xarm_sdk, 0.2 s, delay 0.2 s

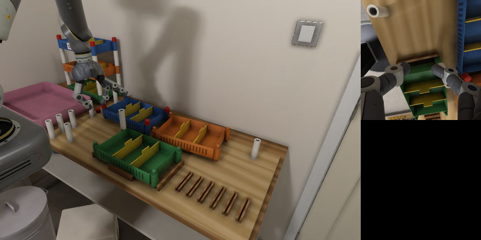R 484 172 1004, 4 -7 -100, 97 -25 6, 38, tips 0 -32 176, 30 121 161, 0 29 178, -30 125 157. Camera -60 -571 1422, 74 45 -50, 53 -85 3
arm.set_servo_cartesian([484.1, 171.9, 1004.3, 176.7, 3.5, 75.5])
arm.set_gripper_position(211)
arm.move_thumb(0.0, -31.7, 176.0)
arm.move_index(30.3, 120.7, 160.5)
arm.move_middle(0.0, 29.5, 178.0)
arm.move_ring(-30.3, 124.7, 156.8)

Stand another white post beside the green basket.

arm.set_servo_cartesian([431.4, 243.7, 972.7, 176.7, 7.1, 72.2])
arm.set_gripper_position(212)
arm.move_thumb(0.0, -31.3, 175.9)
arm.move_index(30.3, 125.3, 156.1)
arm.move_middle(0.0, 29.1, 177.9)
arm.move_ring(-30.3, 124.8, 156.7)
